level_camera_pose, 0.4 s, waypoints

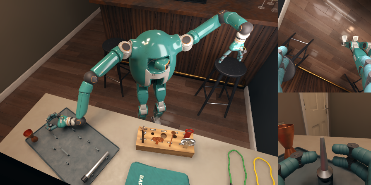R -639 981 586, -100 6 1, 1 1 100, 23, tips 0 -20 129, 12 19 130, -12 20 130. L 633 739 939, 0 100 0, -98 0 -19, 126, tips 0 75 145, 12 -74 147, -12 -74 147. Base. Camera 1048, -1 76 65, 100 1 0
R340745396400506501501501600023t500500500i500500500m500500500 L658685485500600500402500481126t500500500i500500500m500500500 B500500500

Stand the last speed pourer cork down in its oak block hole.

R340745396400506501501501600009t500507500i500492500m500492500
